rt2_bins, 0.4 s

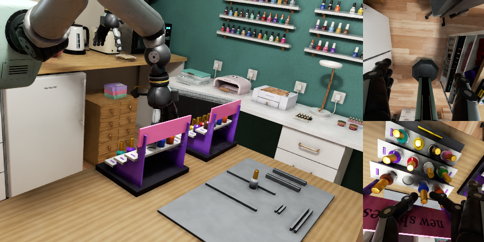R 288 -539 1015, 9 -15 -98, 93 38 3, 23, tips 0 -21 145, 23 92 138, 0 20 147, -23 87 140. L 585 79 1158, 0 0 -100, 0 -100 0, 126, tips 0 76 145, 23 -74 147, 0 -74 147, -23 -74 147. Base. Camera -437 -1116 1397, 77 54 -34, 61 -78 14

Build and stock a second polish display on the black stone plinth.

0 130 125 156 128 128 128 208 128 128 128 128 130 126 128 127 128 128 135 122 128 128 128 128 128 128 0 128 128 128 128 128 128 128 128 128 128 128 128 128 128 128
